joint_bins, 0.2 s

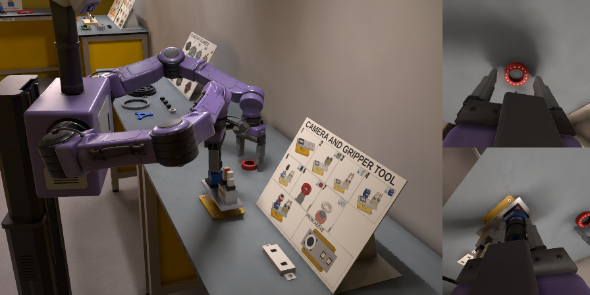R joints 104 26 86 102 -43 -108 -56, 448 -27 116, 0 0 -100, 23 97 0, 39. L joints 109 31 60 79 84 88 -125, 587 186 39, 0 0 -100, 65 -76 0, 80. Torso joints 694. Base. Camera 353 -1289 723, 8 91 -40, 100 -8 1

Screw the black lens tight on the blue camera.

144 125 111 128 132 145 204 94 128 128 128 128 128 128 128 216 128 128 128 128
